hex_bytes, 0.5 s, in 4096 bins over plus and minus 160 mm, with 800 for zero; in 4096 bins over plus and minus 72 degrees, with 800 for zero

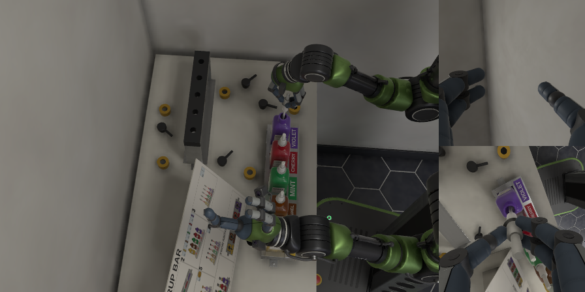R 171 1265 720, 6 100 -1, 90 -6 -44, 7, tips 0 -12 145, 12 13 147, -12 11 146. L 7 857 264, -47 -88 1, -88 47 2, 63, tips 0 41 146, 12 -40 147, -12 -40 146. Base. Camera 1548, -1 91 41, 100 1 0

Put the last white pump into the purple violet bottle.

7E87CFA75800800800FFF8008008008008008008008008008008008008008008007F2800800800800800800800800800800800800
